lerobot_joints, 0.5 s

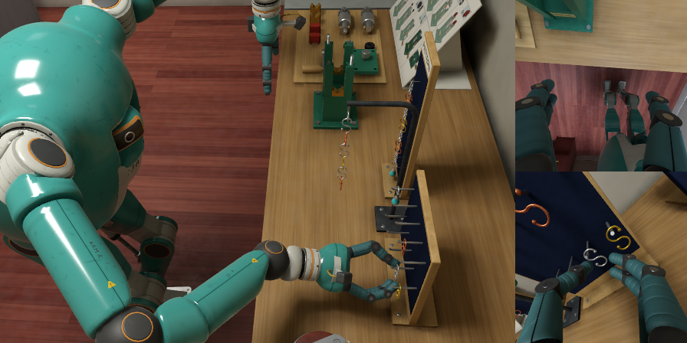R joints 70 68 -70 103 -16 -48 -124, 683 -256 88, 96 7 -27, -12 -75 -65, 23, tips 0 -20 145, 12 19 147, -12 20 147. L joints 103 74 -57 117 -76 100 -21, 434 200 229, 0 0 -100, 0 -100 0, 126, tips 0 75 145, 12 -74 147, -12 -74 147. Torso joints 411. Base. Camera 514 -759 940, -9 66 -74, 100 7 -6
{"right_j1.pos": 70.2, "right_j2.pos": 67.5, "right_j3.pos": -70.1, "right_j4.pos": 103.0, "right_j5.pos": -16.1, "right_j6.pos": -47.9, "right_j7.pos": -124.2, "right_grip.pos": 18, "right_thumb_x.pos": 0.0, "right_thumb_y.pos": -20.3, "right_thumb_z.pos": 145.4, "right_index_x.pos": 11.5, "right_index_y.pos": 19.2, "right_index_z.pos": 147.0, "right_middle_x.pos": -11.5, "right_middle_y.pos": 19.6, "right_middle_z.pos": 146.7, "left_j1.pos": 103.3, "left_j2.pos": 74.1, "left_j3.pos": -57.3, "left_j4.pos": 117.1, "left_j5.pos": -76.1, "left_j6.pos": 99.9, "left_j7.pos": -21.0, "left_grip.pos": 100, "left_thumb_x.pos": 0.0, "left_thumb_y.pos": 75.1, "left_thumb_z.pos": 145.4, "left_index_x.pos": 11.5, "left_index_y.pos": -74.1, "left_index_z.pos": 146.5, "left_middle_x.pos": -11.5, "left_middle_y.pos": -74.1, "left_middle_z.pos": 146.5, "t1.pos": 411.4, "forward.pos": 0.0, "left.pos": 0.0, "turn_left.pos": 0.0}

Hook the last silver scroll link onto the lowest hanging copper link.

{"right_j1.pos": 70.4, "right_j2.pos": 67.3, "right_j3.pos": -70.1, "right_j4.pos": 102.6, "right_j5.pos": -16.0, "right_j6.pos": -47.6, "right_j7.pos": -124.3, "right_grip.pos": 9, "right_thumb_x.pos": 0.0, "right_thumb_y.pos": -15.3, "right_thumb_z.pos": 145.4, "right_index_x.pos": 11.5, "right_index_y.pos": 13.2, "right_index_z.pos": 147.0, "right_middle_x.pos": -11.5, "right_middle_y.pos": 14.6, "right_middle_z.pos": 146.7, "left_j1.pos": 103.3, "left_j2.pos": 74.1, "left_j3.pos": -57.3, "left_j4.pos": 117.1, "left_j5.pos": -76.1, "left_j6.pos": 99.9, "left_j7.pos": -21.0, "left_grip.pos": 100, "left_thumb_x.pos": 0.0, "left_thumb_y.pos": 75.1, "left_thumb_z.pos": 145.4, "left_index_x.pos": 11.5, "left_index_y.pos": -74.1, "left_index_z.pos": 146.5, "left_middle_x.pos": -11.5, "left_middle_y.pos": -74.1, "left_middle_z.pos": 146.5, "t1.pos": 411.4, "forward.pos": 0.2, "left.pos": -0.1, "turn_left.pos": 0.0}
